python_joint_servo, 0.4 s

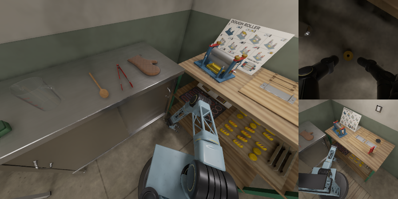R joints 3 97 18 87 45 -27 52, 645 110 51, 25 -7 -97, -24 -97 1, 44, tips 0 -35 176, 30 124 157, 0 32 178, -30 125 156. Torso joints 223. Base. Head 17 52. Camera 24 243 1369, 59 17 -79, 29 -96 1
arm.servo_j([0.056, 1.691, 0.310, 1.517, 0.780, -0.475, 0.911])
arm.gripper.move(0.044)
arm.move_thumb(0.000, -0.035, 0.176)
arm.move_index(0.030, 0.124, 0.157)
arm.move_middle(0.000, 0.032, 0.178)
arm.move_ring(-0.030, 0.125, 0.156)
torso.move(0.223)
base.move(0.000, 0.000, 0.000)
head.move(0.289, 0.901)

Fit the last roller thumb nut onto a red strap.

arm.servo_j([0.055, 1.709, 0.305, 1.484, 0.786, -0.452, 0.900])
arm.gripper.move(0.045)
arm.move_thumb(0.000, -0.036, 0.176)
arm.move_middle(0.000, 0.034, 0.178)
head.move(0.287, 0.901)
